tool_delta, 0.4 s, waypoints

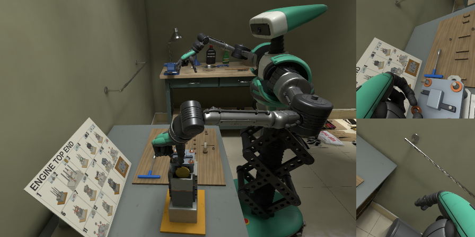R 43 325 1348, -1 100 -1, -100 -1 4, 96, tips 15 -13 123, 23 104 125, 6 106 125, -10 40 66, -22 39 59. L -34 404 518, -1 100 1, 63 2 -77, 5, tips 19 -32 106, 19 -60 107, 7 -45 62, -10 -43 56, -22 -42 51. Base. Camera 646, -2 44 90, 100 4 0

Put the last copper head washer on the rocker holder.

R500501500500500500500t500500500i500501500r500500500l501500499 L500500504500500500501t500501501i500499500m500500500r499501501l500500501 B500500500
